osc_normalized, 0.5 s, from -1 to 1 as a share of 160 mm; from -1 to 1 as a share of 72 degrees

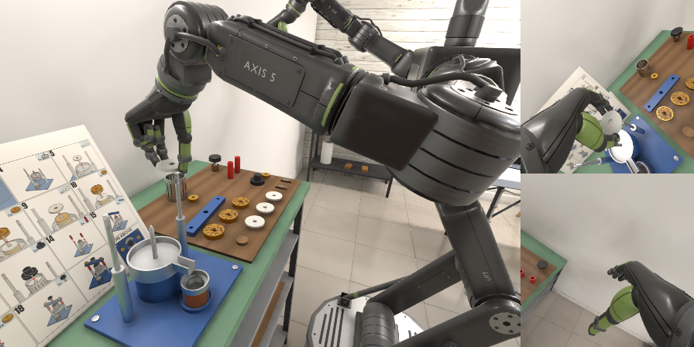R 548 -220 415, 0 0 -100, 100 0 0, 96, tips 15 -12 123, 21 106 124, 4 106 125, -13 107 122, -28 104 102. L 495 459 236, 0 0 -100, -97 24 0, 43, tips 15 -15 124, 24 -73 126, 6 -73 125, -10 -42 56, -22 -41 51. Base. Camera 193 816 416, 32 -85 -41, -93 -37 4

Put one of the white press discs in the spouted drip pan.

[-0.003, 0.001, 0.002, 0.000, 0.000, 0.000, -1.00, 0.000, 0.000, 0.000, 0.000, 0.000, 0.000, 0.000, 0.000, 0.000, 0.000, 0.000, 0.000, 0.000, 0.000, 0.000, 0.001, 0.366, -0.319, 0.006, -0.002, 0.107, 0.42, 0.000, 0.000, 0.000, 0.000, 0.000, 0.000, 0.000, 0.000, 0.000, 0.000, 0.000, 0.000, 0.000, 0.000, 0.000, 0.000, 0.000, 0.000]
